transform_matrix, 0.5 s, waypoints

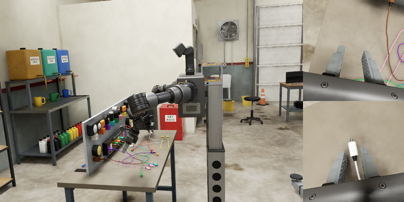R 458 -594 833, -10 -59 -80, -99 16 0, 27. L 478 319 984, 50 0 -87, 0 -100 0, 33. Base. Camera 23 1906 1584, 16 -97 -17, -99 -15 -5
right matrix: -0.122 -0.988 -0.096 0.458 -0.790 0.155 -0.593 -0.594 0.600 0.004 -0.800 0.833; gripper: 0.027
left matrix: 0.867 0.001 0.499 0.478 0.001 -1.000 0.000 0.319 0.499 0.000 -0.867 0.984; gripper: 0.033
base: 0.000 0.000 0.000

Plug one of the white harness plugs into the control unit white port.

right matrix: -0.115 -0.989 -0.090 0.456 -0.791 0.146 -0.594 -0.605 0.601 0.003 -0.799 0.818; gripper: 0.008
left matrix: 0.867 0.001 0.499 0.478 0.001 -1.000 0.000 0.320 0.499 0.000 -0.867 0.984
